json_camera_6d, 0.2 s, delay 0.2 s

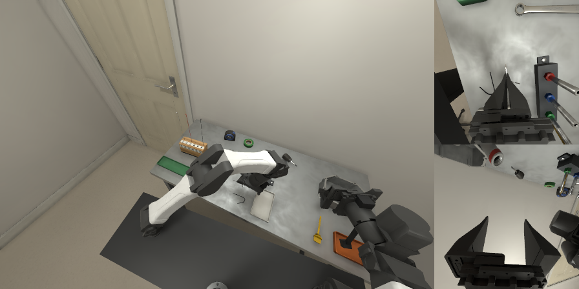R 410 171 513, 16 -53 83, -99 -6 15, 75. L 104 179 702, -24 53 81, 48 -66 57, 1. Camera 703, 0 -65 -76
{"right": {"position": [0.410, 0.171, 0.513], "rotation": [0.031, 0.846, 0.533, -0.987, -0.057, 0.148], "gripper": 0.075}, "left": {"position": [0.104, 0.179, 0.702], "rotation": [-0.841, -0.532, 0.095, 0.483, -0.661, 0.575], "gripper": 0.001}}

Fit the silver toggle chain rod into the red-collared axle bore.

{"right": {"position": [0.410, 0.171, 0.513], "rotation": [0.031, 0.846, 0.533, -0.987, -0.057, 0.148], "gripper": 0.075}, "left": {"position": [0.109, 0.149, 0.679], "rotation": [-0.971, -0.234, 0.044, 0.231, -0.888, 0.398], "gripper": 0.000}}
